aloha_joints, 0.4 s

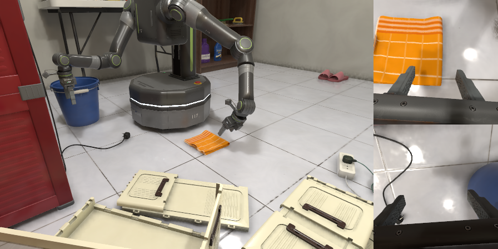R joints 37 -9 66 -5 -102 13, 581 -95 230, 0 0 -100, 0 -100 0, 110. L joints -41 47 64 100 -67 -154, -8 499 81, -3 -56 -83, -100 5 0, 72. Torso joints 164. Camera 820 1244 634, -55 -72 -42, -79 61 -1
[-0.717, 0.816, 1.109, 1.738, -1.166, -2.691, 0.65, 0.649, -0.155, 1.159, -0.079, -1.787, 0.224, 1.00, 0.164]

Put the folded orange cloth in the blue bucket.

[-0.669, 0.737, 1.059, 1.654, -1.151, -2.695, 0.65, 0.649, -0.155, 1.159, -0.079, -1.787, 0.224, 1.00, 0.164]
